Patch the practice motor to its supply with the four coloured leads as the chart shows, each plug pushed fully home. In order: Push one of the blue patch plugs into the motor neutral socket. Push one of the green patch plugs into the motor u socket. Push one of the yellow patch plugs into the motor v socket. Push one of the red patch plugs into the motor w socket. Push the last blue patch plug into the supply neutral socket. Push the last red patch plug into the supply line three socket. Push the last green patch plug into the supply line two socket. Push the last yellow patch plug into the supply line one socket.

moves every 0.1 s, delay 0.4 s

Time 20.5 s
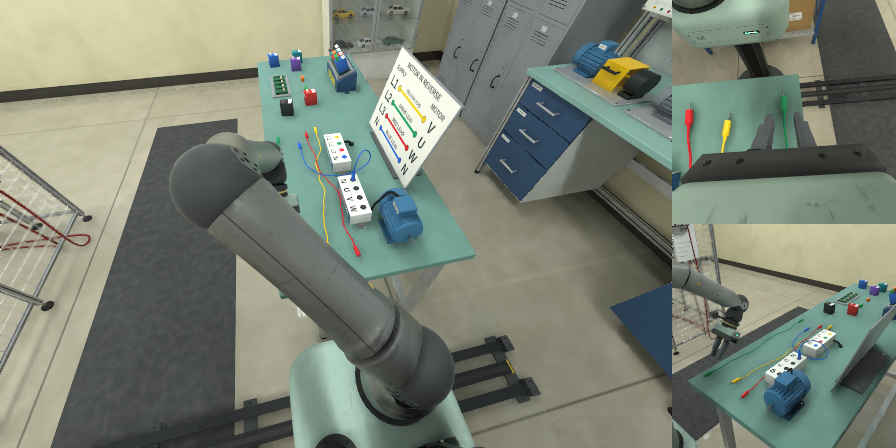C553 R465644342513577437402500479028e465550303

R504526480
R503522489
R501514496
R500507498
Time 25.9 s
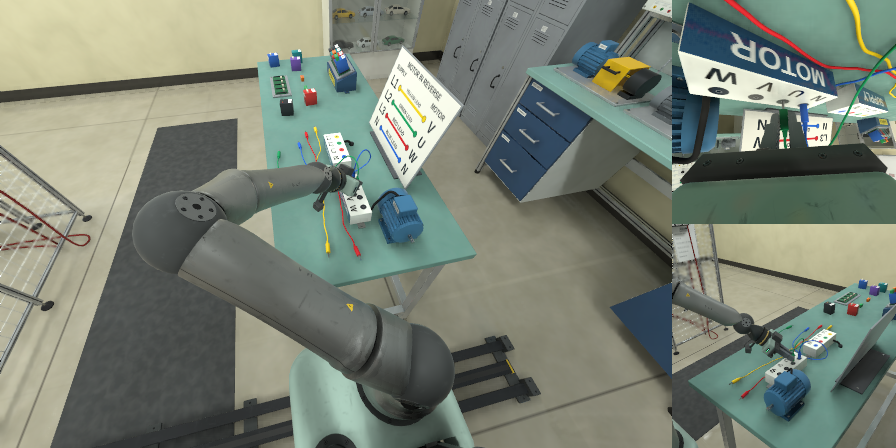C553 R517642400550564559424500565012e453560295

R499511500
R499511500
R499510500
hold
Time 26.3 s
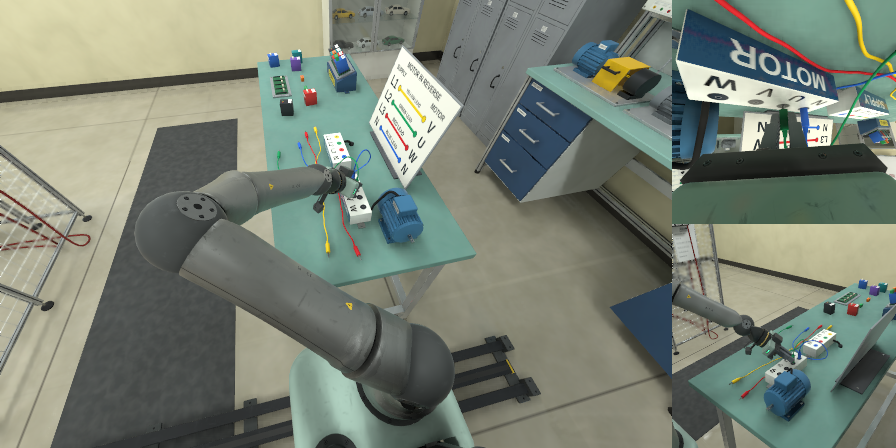C553 R517644400550563559424500565012e453562296

R499507500
R500504500
R500500500
R500499500
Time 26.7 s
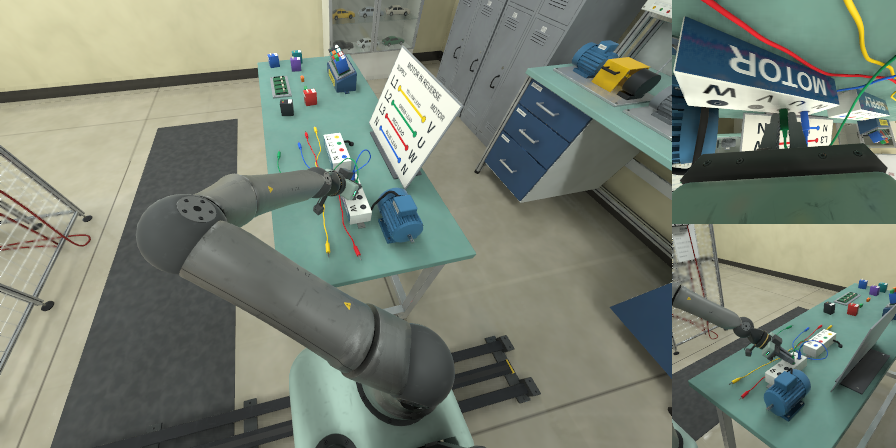C553 R517645400551563559424500565012e452563296

hold
hold
R499499499500500500510
hold
hold
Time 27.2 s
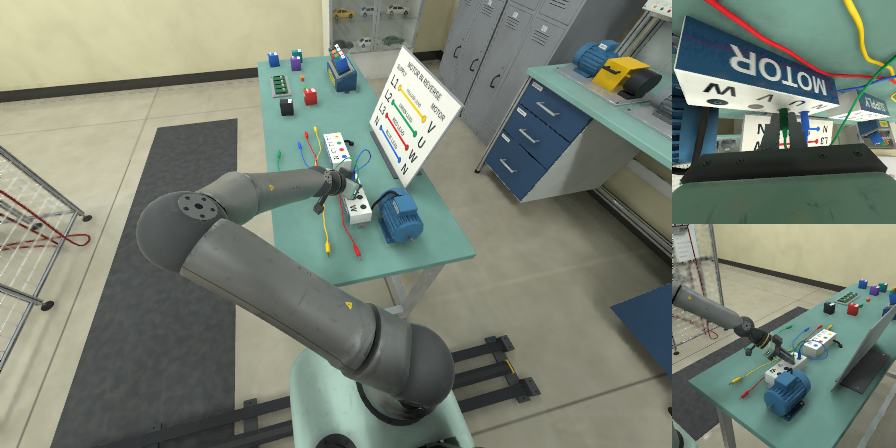C553 R517645400550564559424500565012e453561296

R500500500
hold
hold
R497495496
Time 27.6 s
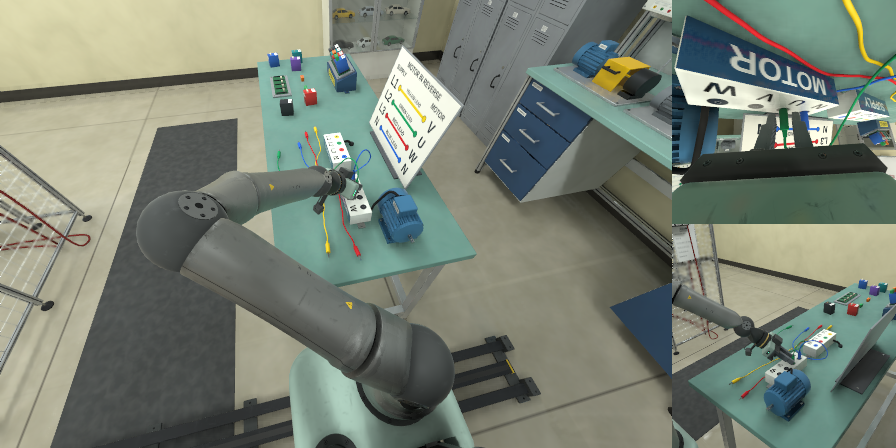C553 R517645400550564559424500565022e453561296

R493489491
R489482487
R488476486
R491469490499500500500
R496467493496500500500
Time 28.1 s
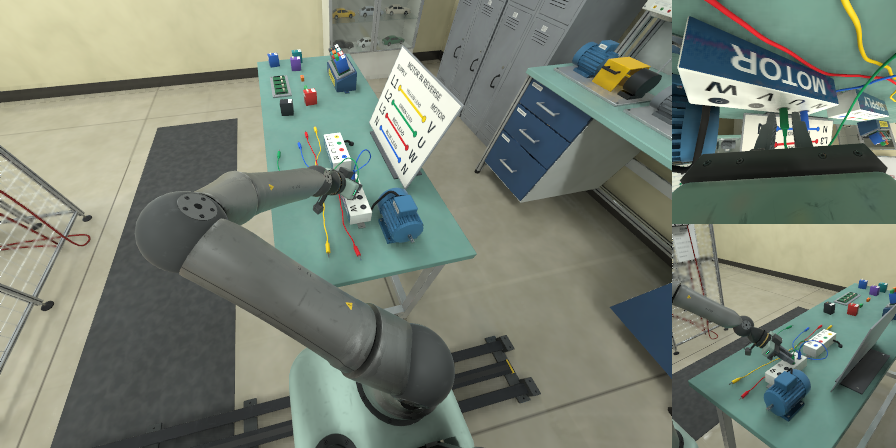C553 R516643399550564559424500565022e453560292

R496478492490499499500
R494491487483498499506
R492500483475496499500e516482507
R490503479470494501500e521480514
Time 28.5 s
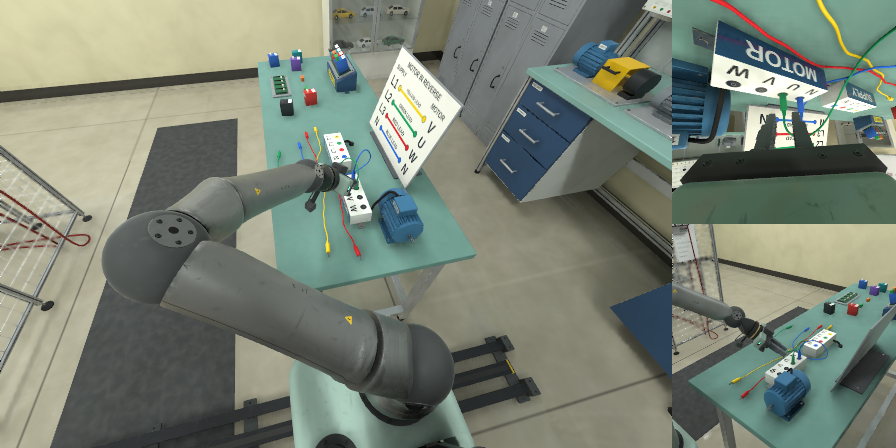C553 R512631394549565558424500565022e453555282

R488504477467493503500
R489503476466492504500
R488502475466491507500
R487501475466491510500
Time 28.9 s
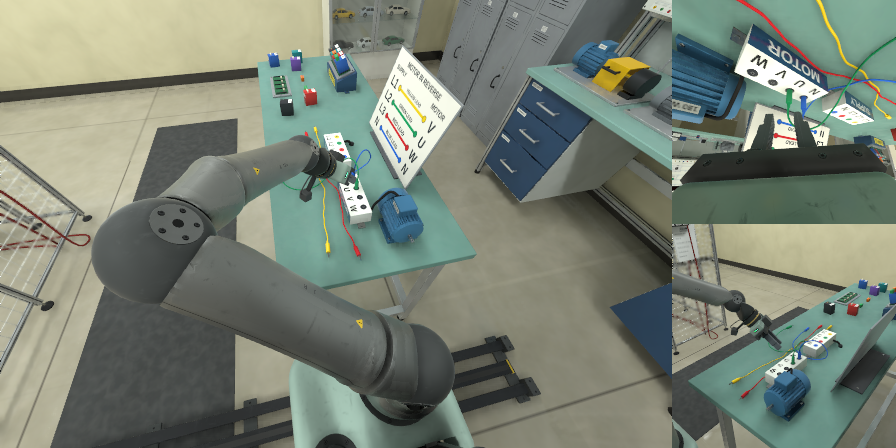C553 R508628386547581534420523556028e461546284

R487501475467490512500
R487501476468490514500
R486500476469490516500e515505532
R486502477470491517500
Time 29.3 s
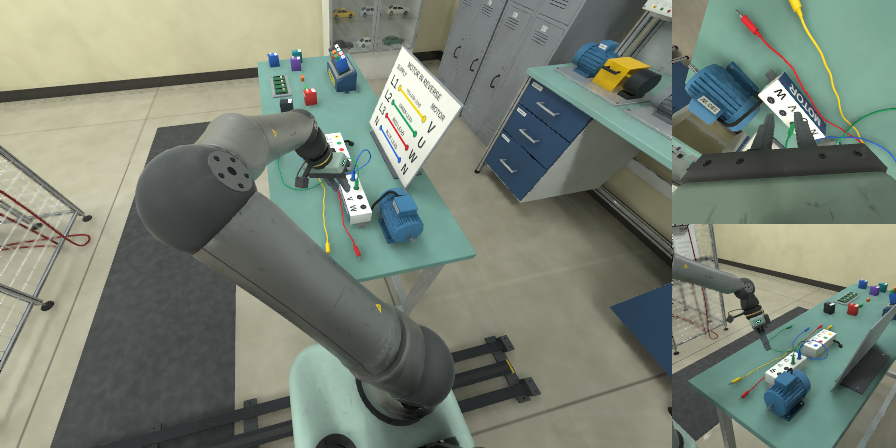C553 R503629376538593500412536532028e473539295

R487509478473493517500
R490518482478494517500
R492528487485496513500
R495533492491498508500
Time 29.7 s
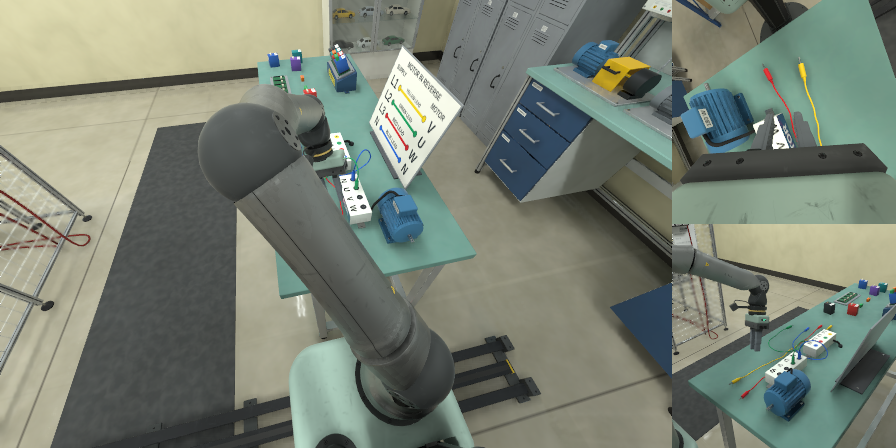C553 R498628366521590461403524503028e480540308

R498527497
R500518499499500501500
hold
R500503500
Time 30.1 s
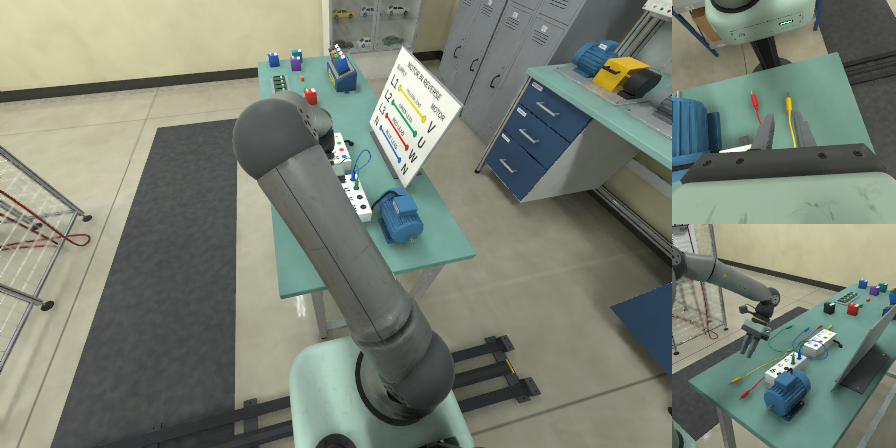C553 R493637359507578438400502491028e481547319

hold
hold
R500503495e496501497
R500508488
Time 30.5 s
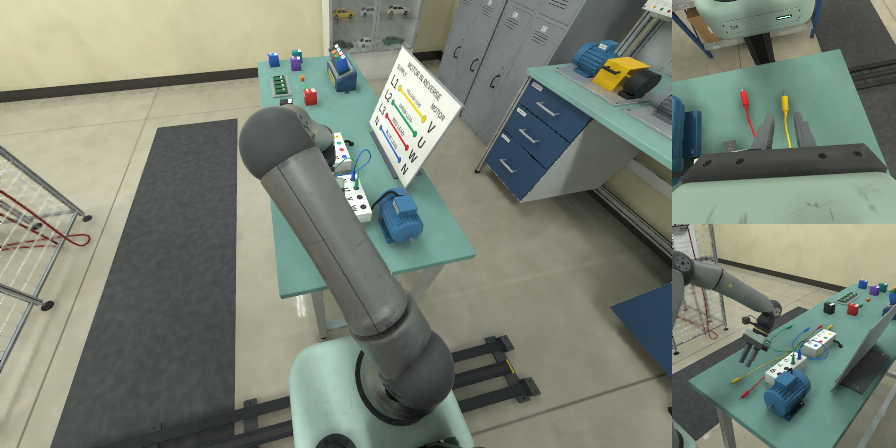C553 R493644358506577436400500491028e481549321

R501517479
R502525475
R501526480
R501521489
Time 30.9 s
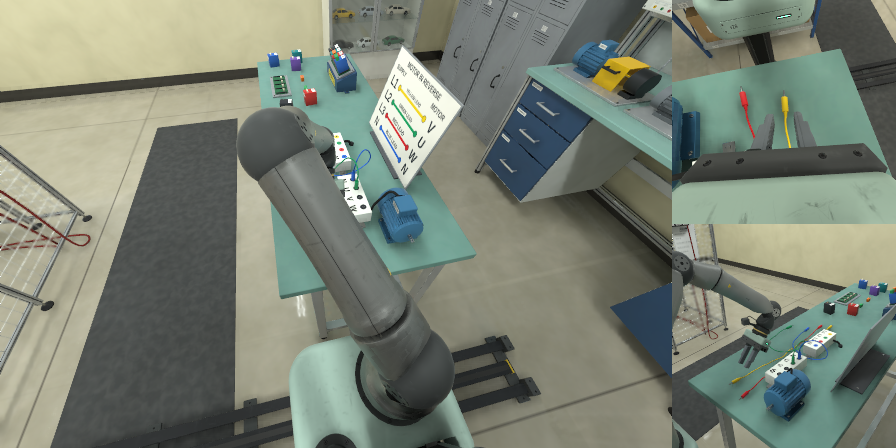C553 R493646356506577436400500491028e480549320

R501513496
R500507499
hold
hold
